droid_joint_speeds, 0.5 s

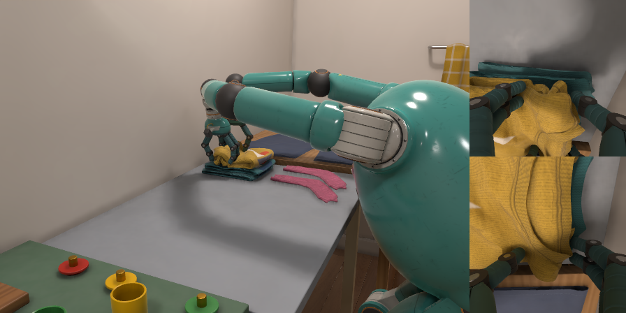R joints 127 43 -91 50 105 -87 22, 681 -153 65, 1 -1 -100, 98 18 1, 60, tips 0 -39 145, 12 38 146, -12 37 146. L joints 128 31 -86 51 -70 82 56, 640 -14 64, -2 -17 -98, 99 16 -5, 61, tips 0 40 145, 12 -37 146, -12 -40 146. Torso joints 328. Base. Camera -163 1045 425, 56 -79 -26, -82 -58 -1

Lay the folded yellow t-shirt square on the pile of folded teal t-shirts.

[0.00, -0.03, 0.01, -0.07, -0.01, 0.01, -0.03, 0.71, 0.000, 0.022, -0.005, 0.000, -0.017, -0.002, 0.000, -0.019, -0.002, 0.00, -0.02, 0.00, -0.06, -0.01, 0.00, -0.04, 0.77, 0.000, -0.033, -0.006, 0.000, 0.028, -0.004, 0.000, 0.044, -0.001, 0.000, 0.000, 0.000, 0.000]
